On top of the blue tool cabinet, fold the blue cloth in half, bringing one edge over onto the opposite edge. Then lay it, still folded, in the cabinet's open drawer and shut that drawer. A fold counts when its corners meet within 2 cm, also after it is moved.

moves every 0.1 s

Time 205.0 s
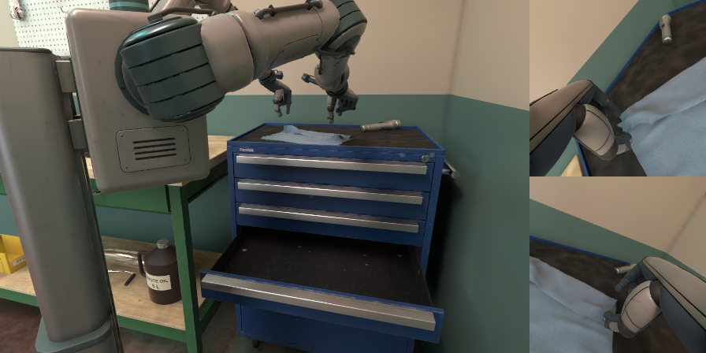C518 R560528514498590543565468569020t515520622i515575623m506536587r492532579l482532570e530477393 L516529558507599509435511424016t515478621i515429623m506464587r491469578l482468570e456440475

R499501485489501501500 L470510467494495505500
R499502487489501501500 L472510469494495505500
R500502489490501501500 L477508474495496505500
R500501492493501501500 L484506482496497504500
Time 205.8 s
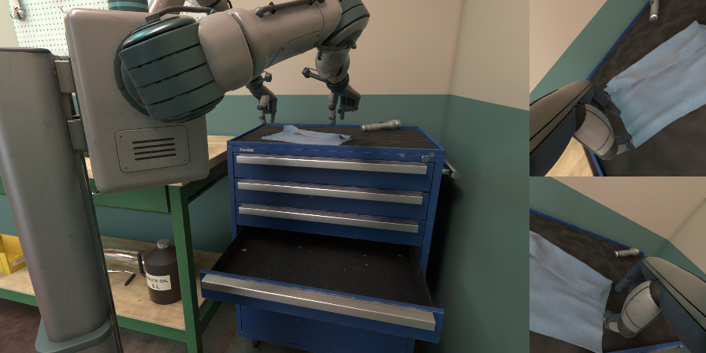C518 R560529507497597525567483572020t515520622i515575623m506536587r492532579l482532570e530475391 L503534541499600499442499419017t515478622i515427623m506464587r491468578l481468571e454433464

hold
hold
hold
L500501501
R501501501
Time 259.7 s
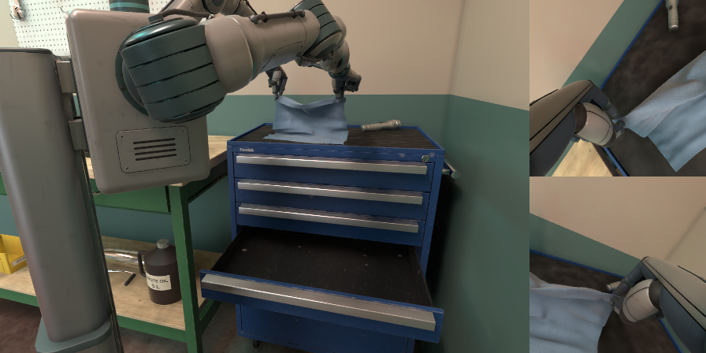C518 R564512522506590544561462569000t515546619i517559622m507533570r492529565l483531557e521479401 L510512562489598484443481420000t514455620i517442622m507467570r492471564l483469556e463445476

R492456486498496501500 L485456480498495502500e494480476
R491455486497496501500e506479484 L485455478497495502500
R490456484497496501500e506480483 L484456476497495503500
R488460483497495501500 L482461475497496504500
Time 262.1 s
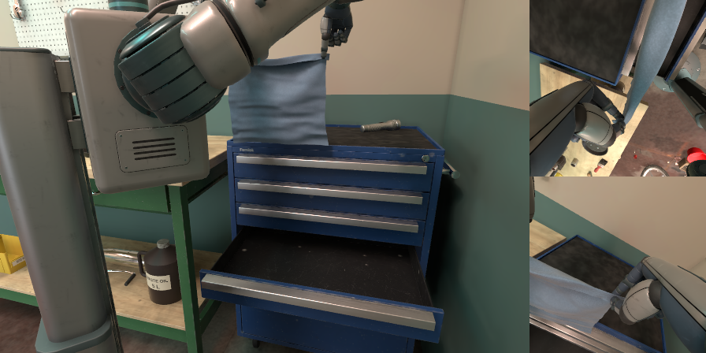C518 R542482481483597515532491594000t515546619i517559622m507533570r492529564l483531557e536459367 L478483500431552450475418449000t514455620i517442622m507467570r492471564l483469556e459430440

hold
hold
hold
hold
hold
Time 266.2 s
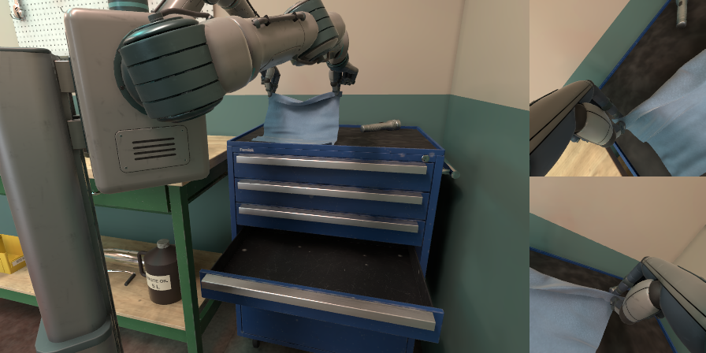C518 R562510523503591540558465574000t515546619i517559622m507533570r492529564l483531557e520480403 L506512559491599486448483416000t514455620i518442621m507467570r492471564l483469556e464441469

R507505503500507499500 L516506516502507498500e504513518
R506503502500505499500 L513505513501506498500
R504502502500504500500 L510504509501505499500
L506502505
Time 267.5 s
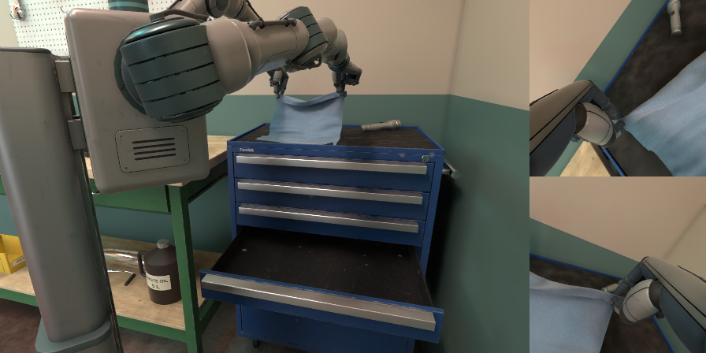C518 R566509524508590543564462567000t515546619i517559622m507533570r492529564l483531557e516482406 L513514566491599489440486422000t514455620i518442621m507467570r492471564l483469556e466447476

R503490500504499499500 L504498500
R503491500504500498500 L504498500
R503492500503500498500 L503498500501500499500
L502499500
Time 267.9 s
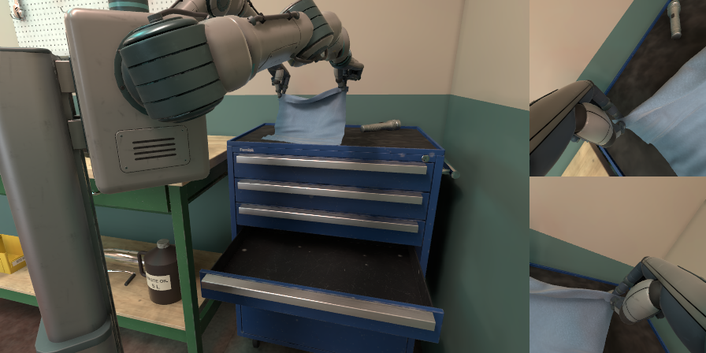C518 R567506525510588547562458566000t515546619i517559622m507533570r492529564l483531557e518479404 L514513566492599490440487421000t514455620i518442621m507467570r492471564l483469556e466447476

R501498500501500500500 L500500500500500500500
L500500500
hold
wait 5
R500498500
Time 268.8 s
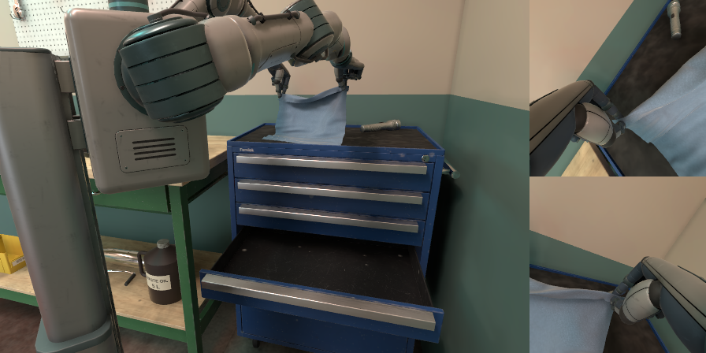C518 R567505525510587548563457565000t515546619i517559622m507533570r492529564l483531557e519479404 L514513566492599489439486422000t514455620i518442621m507467570r492471564l483469556e466447476

R500497500
R500496500
R500496500 L500499500
R500496500
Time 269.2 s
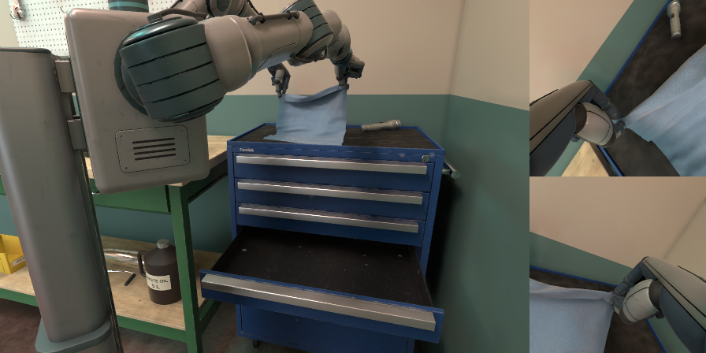C518 R567504525510587548563457565000t515546619i517559622m507533570r492529564l483531557e518479404 L514513566492599489439486422000t514455620i518442621m507467570r492471564l483469556e466447476

R499497500
R499498500
R500499500
hold
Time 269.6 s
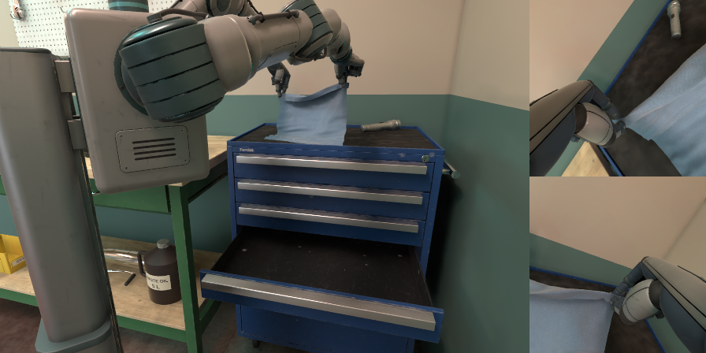C518 R567503525510587548563457565000t515546619i517559622m507533570r492529564l483531557e518479404 L514513566492599489439487422000t514455620i518442621m507467570r492471564l483469556e466447476

hold
hold
hold
R502505500 L501501500
R503511500500499499500 L503503499500499500500
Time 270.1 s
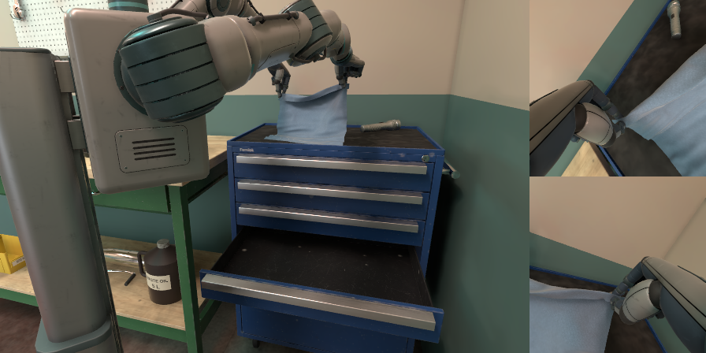C518 R567504525510587548562457565000t515546619i517559622m507533570r492529564l483531557e518479404 L515513566492599489440487421000t514455620i518442621m507467570r492471564l483469556e466447476

R504514500 L504504499
R505513499 L504504499500499500500
R504513499 L503504500500499500500
R503512499499499500500e503510499 L503504500500499500500
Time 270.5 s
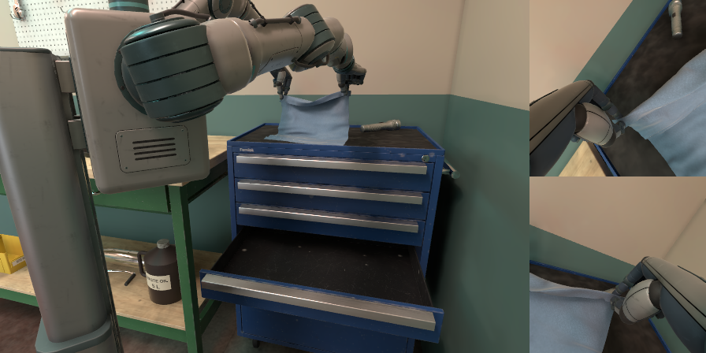C518 R569510525510587548561457566000t515546619i517559622m507533570r492529564l483531557e519482404 L516515566492599489441486420000t514455620i518442621m507467570r492471564l483469556e468448476

R503512499 L503505500500498500500
R504513499499499500500 L503507499499498500500
R503513499499498500500 L502509499499499501500
R502513500498498500500 L502510500499499501500
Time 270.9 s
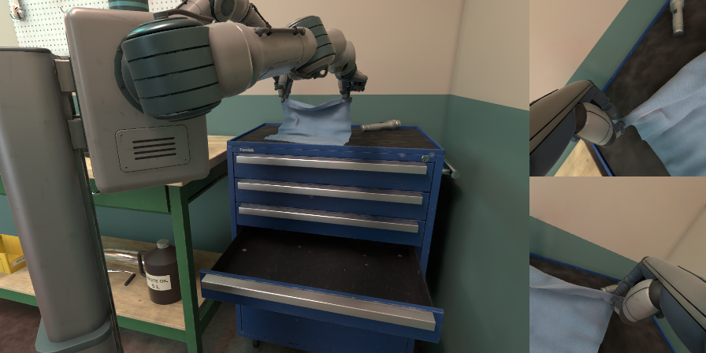C518 R570516524509588546560458568000t515546619i517559622m507533570r492529564l483531557e520486404 L517518565491599488443485419000t514455620i518442621m507467570r492471564l483469556e469449476

R502513499498498501500 L502510500499499501500
R501513499498498501500 L502510500499499501500
R502512499498498501500 L502510499499499501500
R501511499498499501500 L502509499499499500500
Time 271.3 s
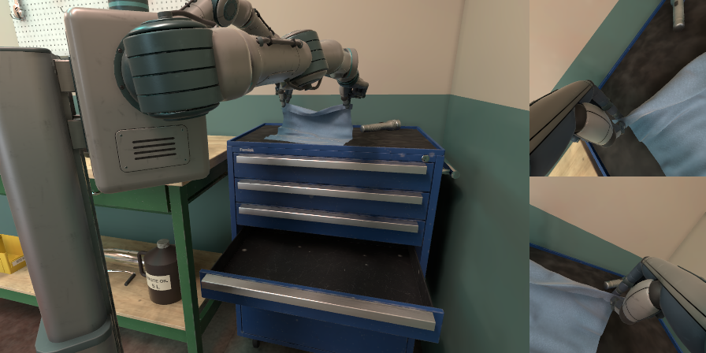C518 R571521524506590544558461571000t515546619i517559622m507533570r492529564l483531557e518490406 L518523565490599486444483419000t514455620i518442621m507467570r492471564l483469556e471452477

R500507500 L501505500500499500500
R500502500
hold
hold
hold
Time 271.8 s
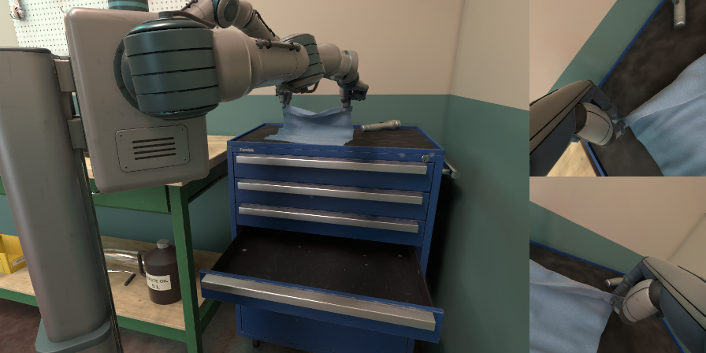C518 R571522524506590543558462572000t515546619i517559622m507533570r492529564l483531557e516492407 L518523565490599486445483418000t514455620i518442621m507467570r492471564l483469556e471452477

R499504497498498500500 L498504496499500501500
R497508494496497500500 L495508491498500501500
R497510492495497501500 L494510488497500502500
R497510492495497501500 L494510488497500502500
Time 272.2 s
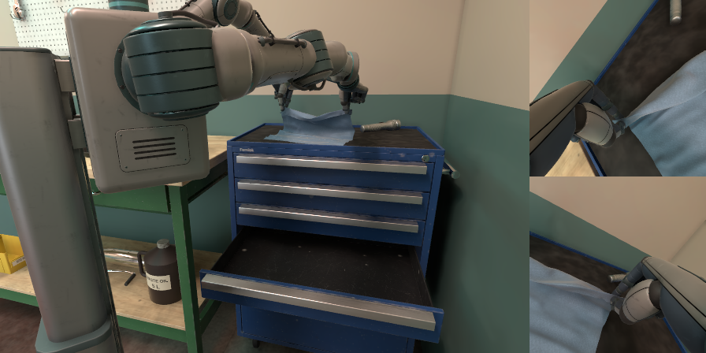C518 R570525521504592539556466575000t515546619i517559622m507533570r492529564l483531557e520491405 L517526562489598483445480419000t514455620i518442621m507467570r492471564l483469556e471451476

R496509493495497502500 L493510489498500502500
R496509493494498503500 L493510489498500501500
R495510492493499504500 L493509489498500501500
R495510491493500505500 L492509488
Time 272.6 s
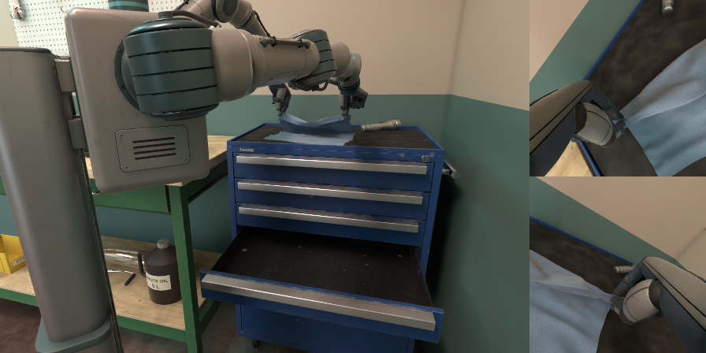C518 R569530518500595531555474580000t515546619i517559622m507533570r492529564l483531557e521491404 L514531557487597480446476420000t514455620i518442621m507467570r492471564l483469556e471449474

R495509491493500505500 L492508488499500501500e502496491
R495509491494500505500 L493508488
R496508492495500504500 L494507490499500501500
R498506494496500503500 L495506493499500501500
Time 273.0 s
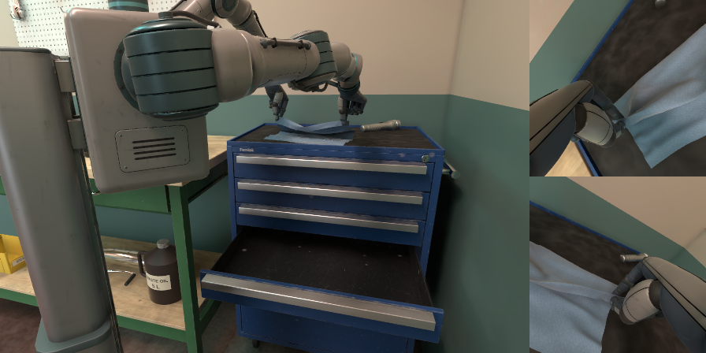C518 R567533514493597522556485581000t515546619i517559622m507533570r492529564l483531557e522491403 L511534552486597479446475420000t514455620i518442621m507467570r492471564l483469556e472448471

R498503497497500501500 L497503496
L499501499
hold
hold
hold
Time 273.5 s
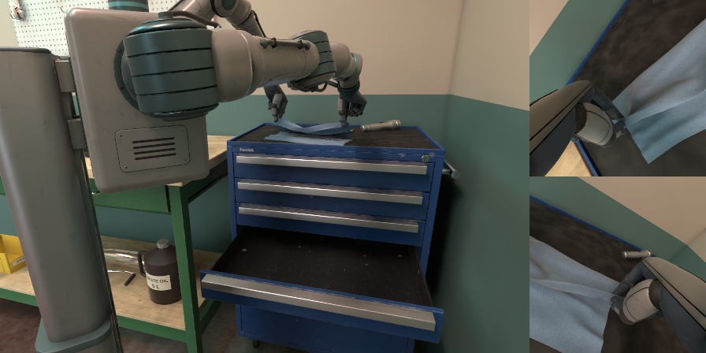C518 R566534513493598519557488582000t515546619i517559622m507533570r492529564l483531557e521491404 L511535551485597478446474420000t514455620i518442621m507467570r492471564l483469556e472447470

R498502496498500502500 L497502496501500499500
R495504492495500503500 L494504492502500498500
R494504490494500503500 L493504490503500498500
R494505490495500502500 L493505490504499498500
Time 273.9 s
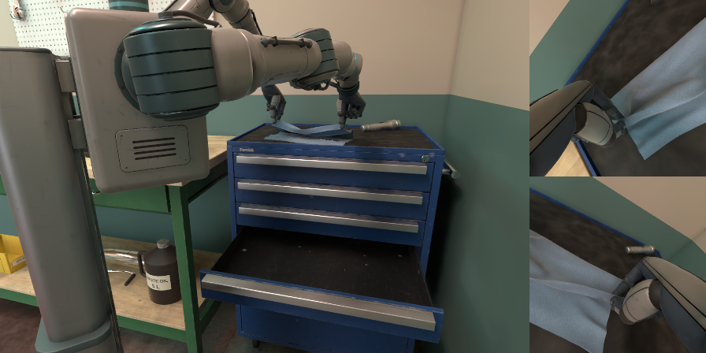C518 R564536510490599514557494582000t515546619i517559622m507533570r492529564l483531557e522490403 L509536548487597481445477419000t514455620i518442621m507467570r492471564l483469556e470445468

R495506490496499501500 L494506490504499497500
R495507491497499501500 L494506491504500497500
R495507493497500501500 L494506493504500498500
R496506494 L495506494504500498500
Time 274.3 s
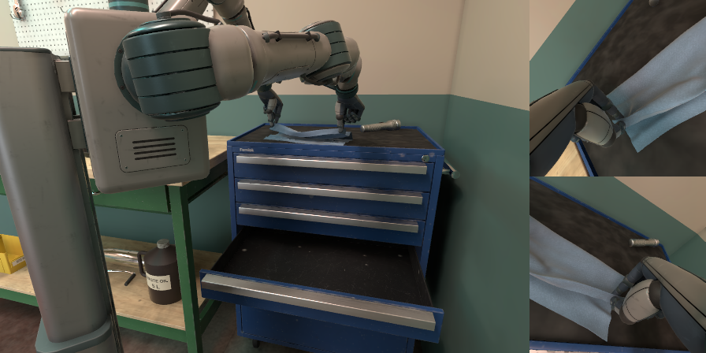C518 R562539506488599509556499583000t515546619i517559622m507533570r492529564l483531557e526488399 L507539544491599487445485418000t514455620i518442621m507467570r492471564l483469556e468441465

R498503496 L497503497
R499501498
hold
hold
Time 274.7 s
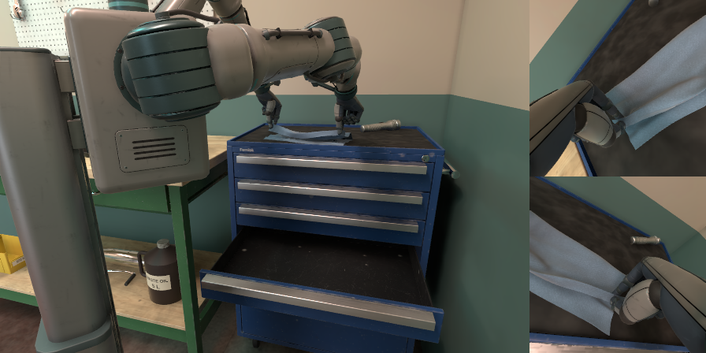C518 R562540505488599508556500583000t515546619i517559622m507533570r492529564l483531557e528487398 L506540543492599489445487418000t514455620i518442621m507467570r492471564l483469556e466440465

hold
hold
R501501500 L499501500502500498500
R502501499499499500500 L498501500504500497500
R501501499 L498501500504500497500
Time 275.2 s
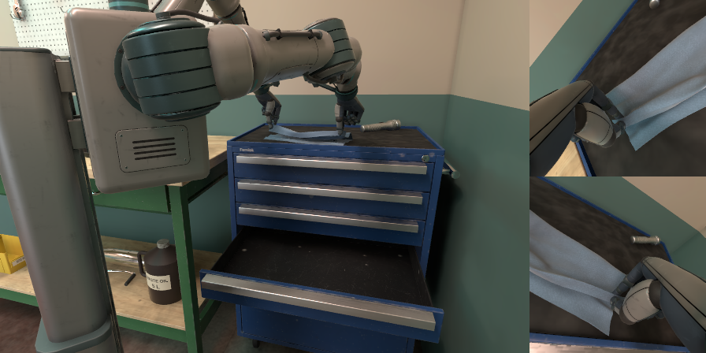C518 R562540505488599508556500583000t515546619i517559622m507533570r492529564l483531557e527488398 L506540544494600492445491417000t514455620i518442621m507467570r492471564l483469556e464439465

R501501500 L498501500503500497500
R501501500 L499500500502501498500
hold
hold
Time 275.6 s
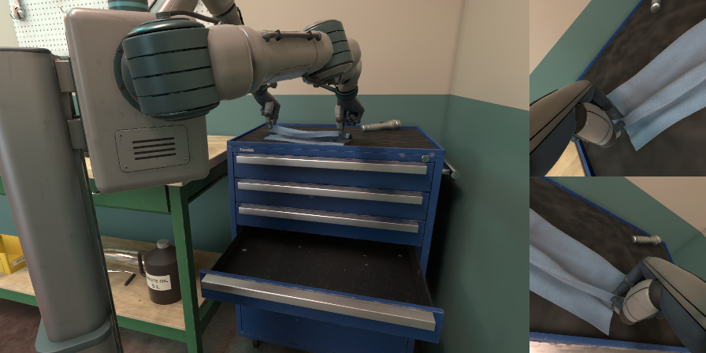C518 R562540505488599507556501583000t515546619i517559622m507533570r492529564l483531557e527488398 L505540544497600495444495417000t514455620i518442621m507467570r492471564l483469556e461438466

hold
hold
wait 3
R501500500498500501500 L500501501498500502500
R501500500496499502500 L500501501496500503500
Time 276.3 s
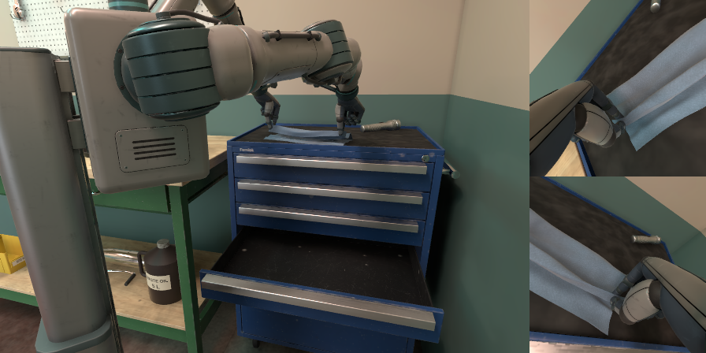C518 R563540504488599506556502583000t515546619i517559622m507533570r492529564l483531557e526488399 L505540544496600494444493417000t514455620i518442621m507467570r492471564l483469556e462438466

R500500501496499503500 L500501501494499505500
R500501500496499503500 L500500501493499505500
R500501499497500502500 L500500501494500505500
R499501499498500501500 L500500501495500503500
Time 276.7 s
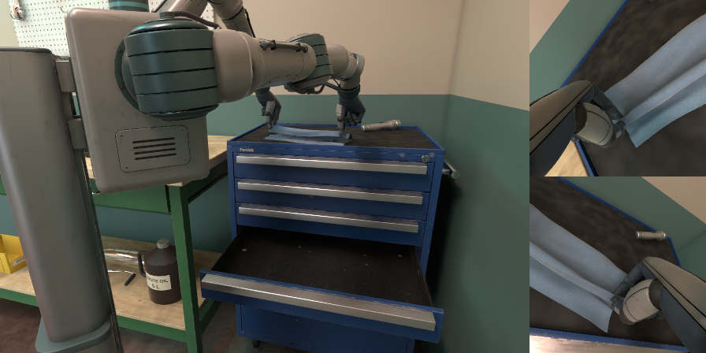C518 R562540504484599500555508583000t515546619i517559622m507533570r492529564l483531557e519492405 L505540544489598485445482418000t514455620i518442621m507467570r492471564l483469556e468441466

hold
R500500500
hold
hold
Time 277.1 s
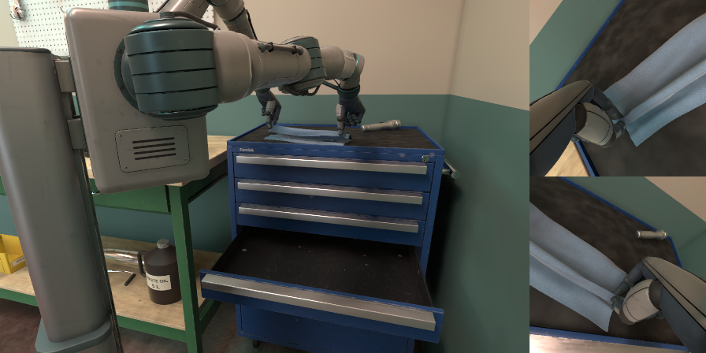C518 R562540504484599500554509583000t515546619i517559622m507533570r492529564l483531557e517493407 L505540544489598483446479419000t514455620i518442621m507467570r492471564l483469556e468442466

hold
hold
R500502500 L500502500
R500503500i505471487 L500504500t505476487i504528487
R500503500t503511494i503481493m500500503r500501502l500500502 Lt503487493i502518493m500500503r500500502l500500502
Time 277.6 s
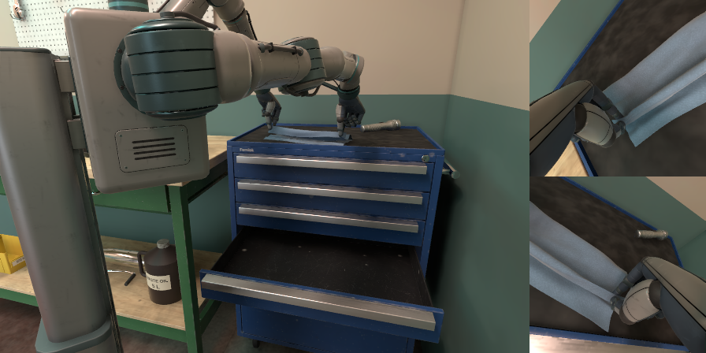C518 R562541504484599500554509583000t515546619i517559622m507533570r492529565l483531557e517493407 L505541544489598483446479419000t514455620i517442621m507467570r492471564l483469556e468442467

Rt501491501i500500499m500499508r500500503l500500509 Lt502508500i499499500m500500508r499499506l500500505
Rt500476503i498514501m500502510r499501509l499501509 Lt501523502i498485501m500498511r500500509l499499512
Rt500474503i497518501m499503514l500501511 Lt502525502i499481502m500498508r499498511l500499508
Rt500479502m500501505 Lm499497507
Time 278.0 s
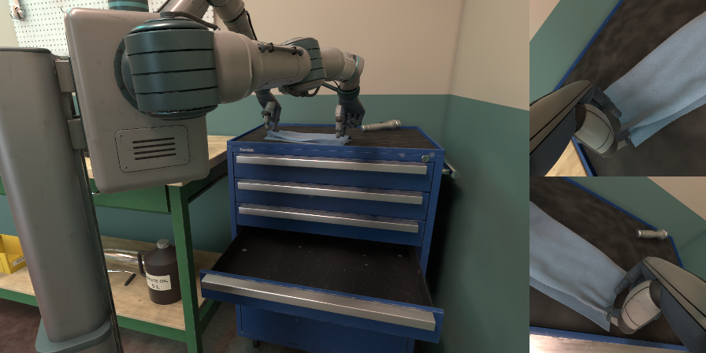C518 R562541504484599500554509583014t515524622i515572623m507535583r491530574l482531567e517493407 L505541544489598483446480419014t515476622i515428623m507466580r492470575l482469566e468442467

Rt500491500i499507500m500501503r500501503 Lt500508500i499493500m499498504l500499502
Rt500498500i500501500m500501503r500501503 Lr500499502l500499505
Rm500501503l500501502 Lm500499503
Rm499501503l500501502
hold
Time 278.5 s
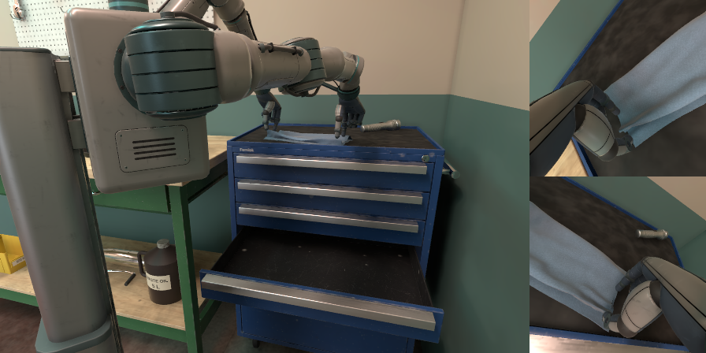C518 R562541504484599500554509583021t515519622i515576623m506536586r491531578l482532570e517493407 L505541544489598483446480419021t515481622i515425623m506463585r491468579l482468570e468442467

Rm500501501 Lm500500502
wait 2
R500491500502500500500 L500492500501500500500
R500483500503501499500 L501484500502501499500
R501476500504501498500 L502479500504501497500
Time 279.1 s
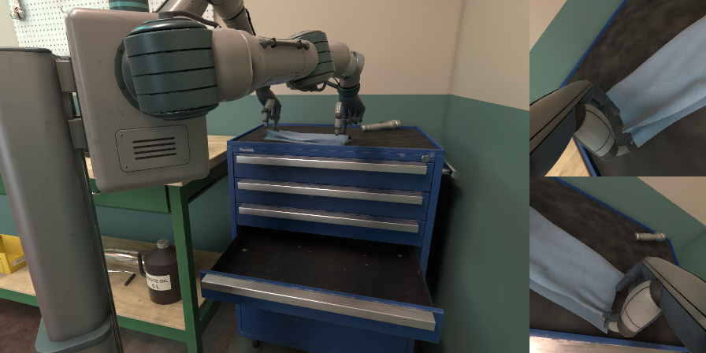C518 R563538505485599502555507583021t515519622i515575623m507536587r491531578l482532570e522490403 L505538544489598484445481419021t515481622i515425623m506464587r491468579l482468570e467441465

R500476502504501497500 L502479501505500497500
R500479502504501497500e508489491 L502483502504500497500
R500485502e505495493 L502489502503500498500
R501492502502500500500e502498498 L502494501502500499500e500497495
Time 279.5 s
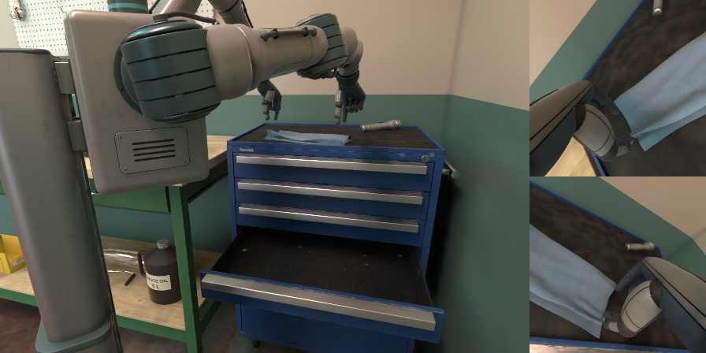C518 R562529505488599507556501583021t515519622i515575623m507536587r491531578l482532570e525485400 L506531545493599491444488418021t515481622i515425623m506464587r491468579l482468570e465438462

R501498501501500500500 L501498500e502500497
hold
hold
R499506499500500499500 L499505500502500498500
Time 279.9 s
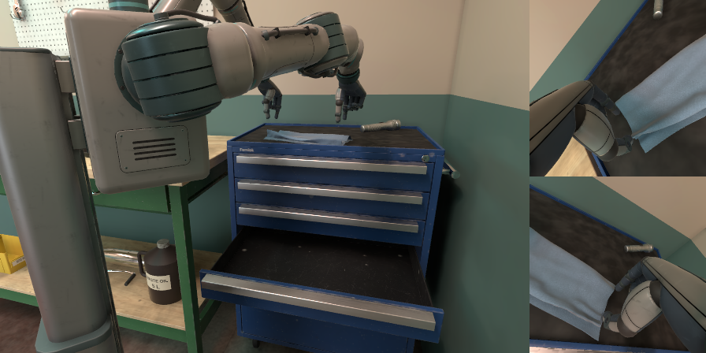C518 R563528506488599508556500583021t515519622i515575623m507536587r491531578l482532570e525485399 L506530545493599491444489418021t515481622i515425623m506464587r491468579l482468570e465438461

R498513498501500498500 L499509500504500497500
R498517497501501497500 L499512499505500496500
R498518497501501497500 L498513499505500495500
R497518497501500497500 L498514499505500495500
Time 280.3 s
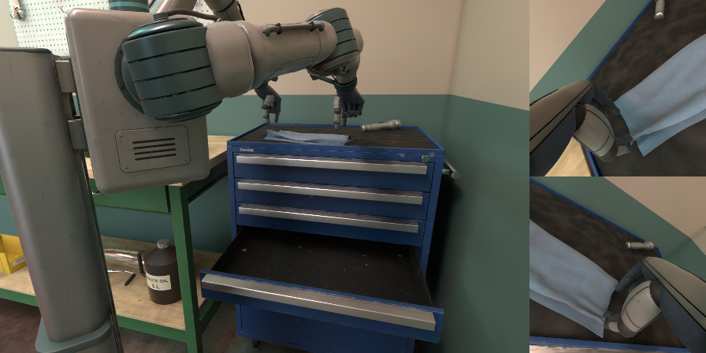C518 R562535505492599510557497582021t515519622i515575623m507536587r491531578l482532570e529484396 L506535545499600498444498417021t515481622i515425623m506464587r491468579l482468570e460436464

R498518498501500497500 L498513499505500496500
R498515498501500498500 L498511499505500497500
R499510498501500499500 L499508499504500498500
hold
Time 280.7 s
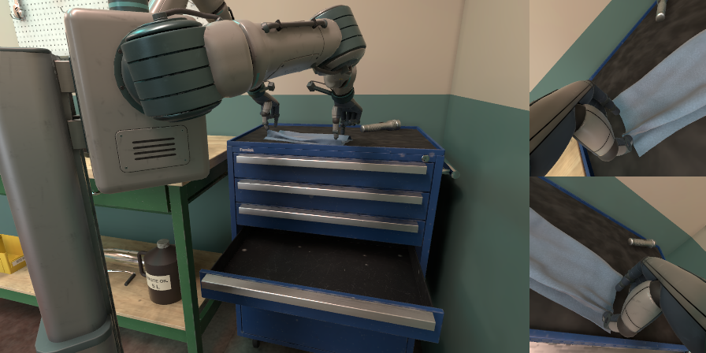C518 R561541504495599511556493582021t515520622i515575623m507536587r491531578l482532570e531484394 L506540545504600506444507417021t515481622i515425623m506464587r491468579l482468570e453436471

L500501499500500499500
R500500500
hold
L500500501
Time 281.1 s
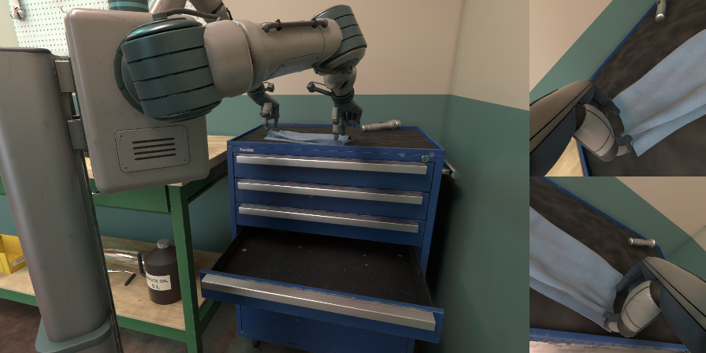C518 R561541504495599511556493582021t515520622i515575623m507536587r491531578l482532570e531484394 L506540545504600506444507417021t515481622i515425623m506464587r491468579l482468570e452436472

R501502502 L502501503
R502504503 L504502505
R503504504 L505503506500499501500
R504504505 L505503506
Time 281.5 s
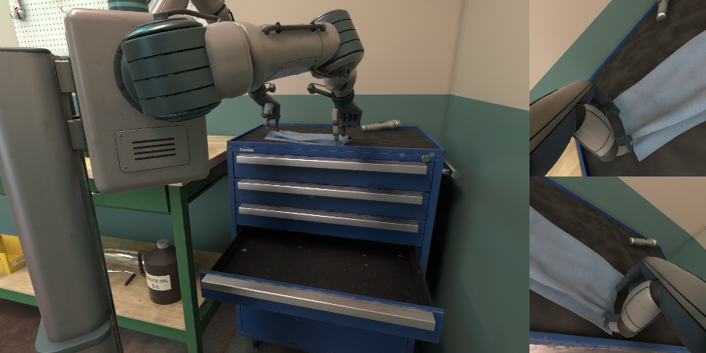C518 R562542505495599511556493582021t515520622i515575623m507536587r491531578l482532570e530486395 L507541546504600506444507417021t515481622i515425623m506464587r491468579l482468570e454437472

R504503505 L505502506
R503502505500500499500 L504502505
R503502505 L504502506
R503502505 L504503505
